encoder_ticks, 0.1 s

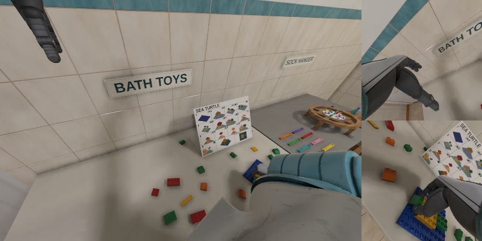R joints -46 11 62 105 79 -63 -60, 89 -539 32, 1 0 -100, 100 -2 1, 14, tips 16 28 124, 16 69 125, 6 45 63. L joints 122 -5 -57 62 64 -114 59, 472 -32 598, 0 0 -100, -100 0 0, 96, tips 15 12 123, 21 -106 124, 4 -106 125. Torso joints 386. Base. Camera 110 -54 635, 61 -50 -62, -63 -77 0
1520,2172,2749,3245,2952,1329,1363,14,16,28,124,16,69,125,6,45,63,3432,1994,1397,2757,2778,751,2716,96,15,12,123,21,-106,124,4,-106,125,386,0,0,2048

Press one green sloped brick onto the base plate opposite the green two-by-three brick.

1521,2175,2748,3242,2952,1329,1364,0,16,41,121,17,55,121,6,45,63,3432,1994,1397,2756,2778,751,2716,96,15,12,123,21,-106,124,4,-106,125,386,0,0,2048
